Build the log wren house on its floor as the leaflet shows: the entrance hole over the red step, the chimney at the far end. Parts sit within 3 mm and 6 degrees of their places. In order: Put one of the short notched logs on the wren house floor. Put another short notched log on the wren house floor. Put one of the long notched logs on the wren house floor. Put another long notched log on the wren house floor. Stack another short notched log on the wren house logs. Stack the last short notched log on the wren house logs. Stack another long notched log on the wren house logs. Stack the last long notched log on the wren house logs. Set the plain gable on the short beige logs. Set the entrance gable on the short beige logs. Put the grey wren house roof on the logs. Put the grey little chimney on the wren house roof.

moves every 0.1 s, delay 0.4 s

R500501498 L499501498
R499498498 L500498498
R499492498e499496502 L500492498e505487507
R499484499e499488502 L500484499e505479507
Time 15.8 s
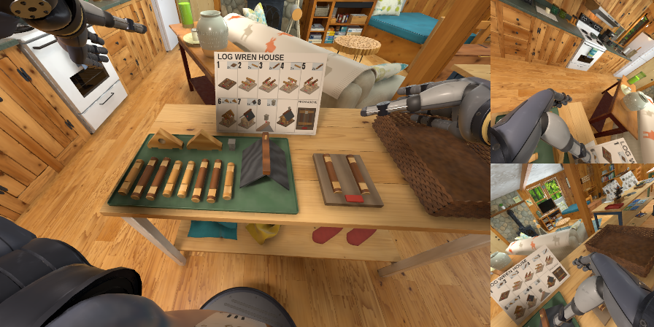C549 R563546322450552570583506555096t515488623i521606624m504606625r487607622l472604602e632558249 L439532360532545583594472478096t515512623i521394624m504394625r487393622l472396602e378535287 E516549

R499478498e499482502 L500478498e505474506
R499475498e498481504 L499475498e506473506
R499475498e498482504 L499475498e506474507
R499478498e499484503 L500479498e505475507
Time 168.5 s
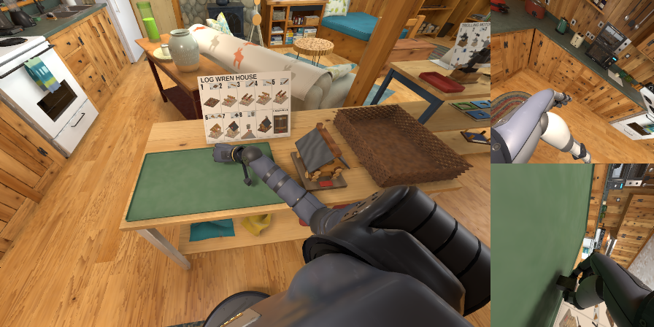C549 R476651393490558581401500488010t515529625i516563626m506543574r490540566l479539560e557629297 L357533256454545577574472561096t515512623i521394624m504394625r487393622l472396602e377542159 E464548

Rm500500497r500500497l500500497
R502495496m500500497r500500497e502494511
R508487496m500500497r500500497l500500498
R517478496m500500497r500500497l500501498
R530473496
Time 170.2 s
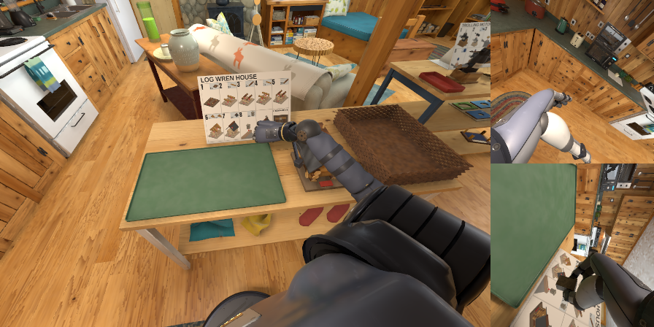C549 R519622391489558581401500487009t515529624i516561625m506545563r490542556l478542551e594611293 L357532256454545577575472561096t515512623i521394624m504394625r487393622l472396602e377542159 E464548

R550479496
R550480496
R549482496
R548485497
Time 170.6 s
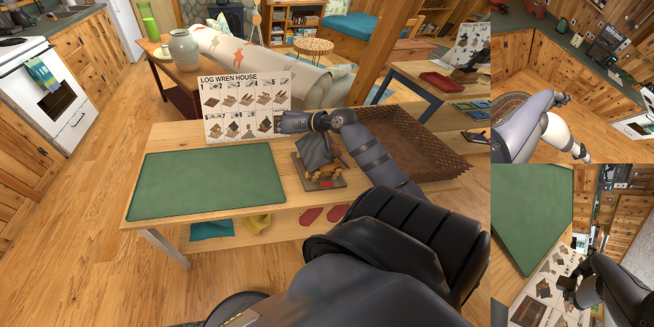C549 R541611390490558581401500487009t515529624i516561625m506545563r490543556l478542551e602606286 L357533256454545577575472561096t515512623i521394624m504394625r487393622l472396602e377542159 E464548

R541492497
R529500497
R516504497
R506503497
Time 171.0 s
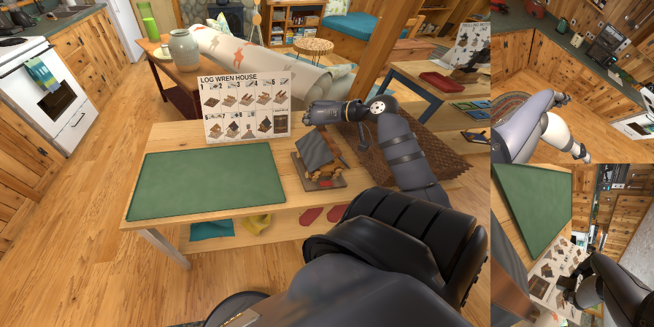C549 R562602389490558581401500487009t515529624i516561625m506545563r490543556l478542551e605604281 L357533256454545577575472561096t515512623i521394624m504394625r487393622l472396602e377542159 E464548

hold
hold
hold
R498504498501499501500
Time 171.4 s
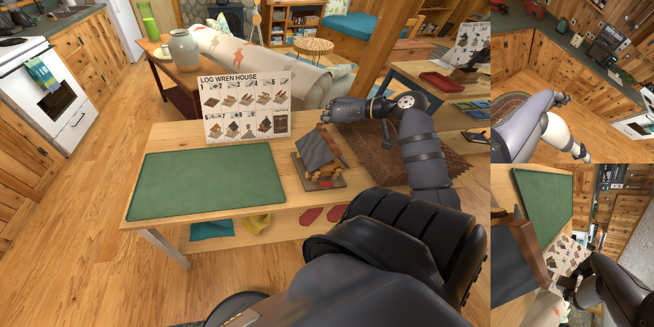C549 R575601389490558581401500487009t515529624i516561625m506545563r490543556l478542551e606604280 L357533256454545577575472561096t515512623i521394624m504394625r487393622l472396602e377542159 E464548

R498508499503499502500
R498509498
R498507497
R499506497
